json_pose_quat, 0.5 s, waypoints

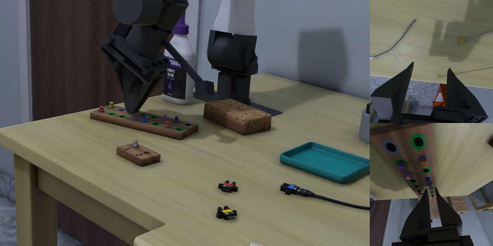R 303 -305 35, 19 -47 -86, 94 35 2, 17. L 397 296 120, -3 5 -100, 0 100 5, 75. Camera 940 447 337, -67 -67 -32, -72 70 5
{"right": {"position": [0.303, -0.305, 0.035], "rotation": [0.221, 0.553, 0.791, -0.143], "gripper": 0.017}, "left": {"position": [0.397, 0.296, 0.120], "rotation": [0.016, -0.001, -1.000, -0.025], "gripper": 0.075}}

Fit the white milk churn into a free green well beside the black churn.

{"right": {"position": [0.303, -0.305, 0.026], "rotation": [0.211, 0.573, 0.777, -0.154]}, "left": {"position": [0.397, 0.295, 0.120]}}
